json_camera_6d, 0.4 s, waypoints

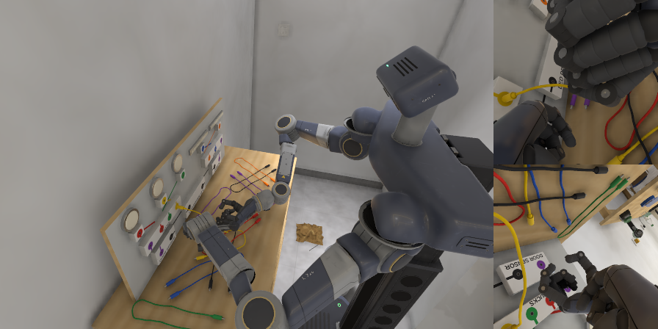R -106 169 928, -98 -19 8, -21 87 -45, 16, tips 17 24 107, 17 66 108, 6 43 74, -10 40 66, -21 40 59. L -168 275 930, -16 82 55, 25 58 -78, 11, tips 17 -28 106, 18 -65 108, 7 -43 74, -10 -40 66, -21 -40 59. Base. Camera 878, 2 -80 -59
{"right": {"position": [-0.106, 0.169, 0.928], "rotation": [-0.016, 0.462, 0.887, -0.208, 0.866, -0.455], "gripper": 0.016, "thumb": [0.017, 0.024, 0.107], "index": [0.017, 0.066, 0.108], "middle": [0.006, 0.043, 0.074], "ring": [-0.010, 0.040, 0.066], "little": [-0.021, 0.040, 0.059]}, "left": {"position": [-0.168, 0.275, 0.930], "rotation": [0.955, -0.016, 0.295, 0.250, 0.576, -0.778], "gripper": 0.011, "thumb": [0.017, -0.028, 0.106], "index": [0.018, -0.065, 0.108], "middle": [0.007, -0.043, 0.074], "ring": [-0.010, -0.040, 0.066], "little": [-0.021, -0.040, 0.059]}, "base": [0.000, 0.000, 0.000]}

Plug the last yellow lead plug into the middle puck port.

{"right": {"position": [-0.062, 0.136, 0.917], "rotation": [-0.171, 0.712, 0.681, -0.259, 0.634, -0.728], "gripper": 0.003, "thumb": [0.017, 0.031, 0.104], "index": [0.018, 0.061, 0.106], "middle": [0.006, 0.044, 0.074], "ring": [-0.010, 0.040, 0.065], "little": [-0.021, 0.039, 0.059]}, "left": {"position": [-0.165, 0.306, 0.962], "rotation": [0.962, 0.005, 0.273, 0.218, 0.584, -0.782], "gripper": 0.011, "thumb": [0.017, -0.028, 0.106], "index": [0.018, -0.065, 0.108], "middle": [0.007, -0.043, 0.074], "ring": [-0.010, -0.040, 0.066], "little": [-0.021, -0.040, 0.059]}, "base": [0.000, 0.000, 0.000]}
